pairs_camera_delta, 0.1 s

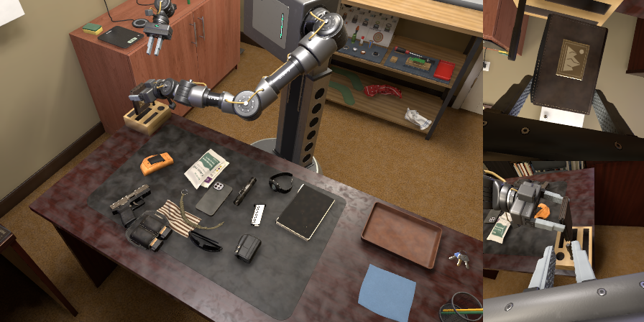R -377 -463 1578, -22 97 -11, -97 -20 17, 24. L -421 -287 1541, -78 -8 62, -52 62 -59, 84. Base. Camera 1890, 1 -67 -74

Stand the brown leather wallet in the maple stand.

R: position x=+0 y=+0 z=+0 rotation rx=+0.0 ry=-0.1 rz=+0.0 | L: position x=-7 y=+8 z=+21 rotation rx=+1.1 ry=-1.1 rz=-0.4 grip=-10 | base forward=+0 left=+0 turn_left=+0.0
